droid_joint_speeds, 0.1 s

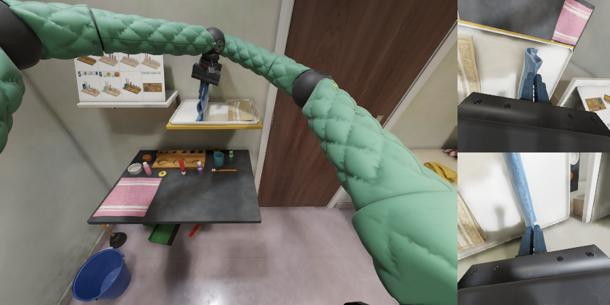R joints 99 15 -81 52 -81 89 -133, 1041 -23 485, 9 29 -95, 13 95 30, 4. L joints 117 16 -107 82 103 -97 52, 859 2 485, 10 30 -95, 13 94 31, 4. Torso joints 737. Base. Head -9 37. Camera 155 -13 709, 78 -12 -62, -15 -99 0

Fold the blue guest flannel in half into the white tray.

[-0.06, 0.15, 0.04, 0.15, 0.03, -0.06, -0.01, 1.00, -0.01, -0.19, -0.06, -0.09, -0.04, -0.11, 0.05, 1.00, 0.002, 0.000, 0.000, 0.00, 0.00, 0.00]
